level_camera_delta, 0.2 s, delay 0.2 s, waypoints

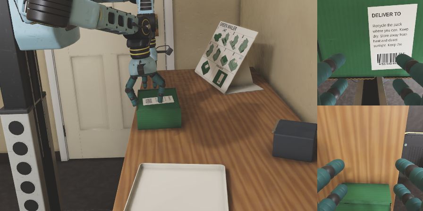R -53 373 1091, 9 100 1, -100 9 -1, 62, tips 19 -39 131, 19 39 131, -19 39 131, -19 -38 131. L -51 396 1354, 0 100 0, 0 0 -100, 61, tips 18 39 131, 19 -38 131, -19 -38 131, -19 39 131. Base. Camera 534, -2 34 94, 100 5 0

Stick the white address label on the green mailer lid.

R502501500500500499501i500500499r500500500 L500480620500499497499t500500500i500500500m500499500r500499500 B500500500
